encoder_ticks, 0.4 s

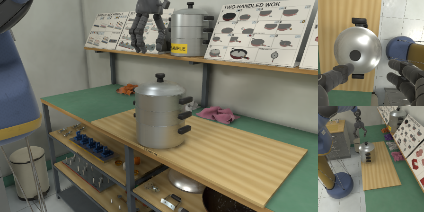R joints 133 35 -114 126 -72 29 -2, 588 -134 406, -1 0 -100, -100 -2 1, 69, tips 0 -46 176, 15 45 178, -15 45 178. Torso joints 786. Camera -45 -806 473, 68 67 -31, 70 -71 0
3557,2446,756,3485,1233,2381,2020,69,0,-46,176,15,45,178,-15,45,178,786

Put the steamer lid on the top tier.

3587,2442,737,3495,1254,2404,2030,70,0,-47,176,15,46,178,-15,46,178,786
